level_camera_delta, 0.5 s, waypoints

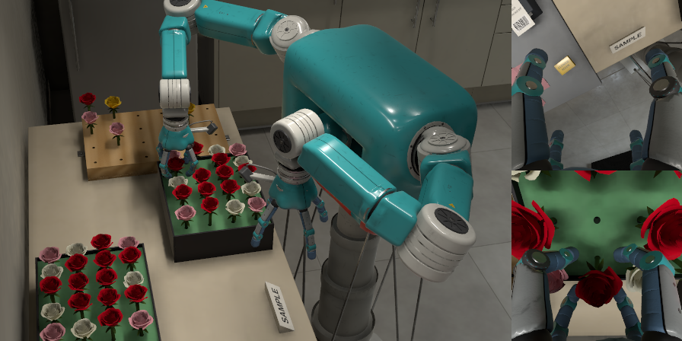R -158 1175 1539, 0 100 0, -54 0 -84, 55, tips 0 -35 123, 34 0 123, 0 34 123, -33 0 123. L 94 954 1071, 0 100 0, -49 0 87, 126, tips 0 73 123, 73 0 123, 0 -73 123, -73 0 123. Base. Camera 1259, 2 61 79, 100 -3 0

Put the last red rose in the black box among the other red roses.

R498465502500500500499t500501501i501500500m500501500r499500500 L500500500 B500500500
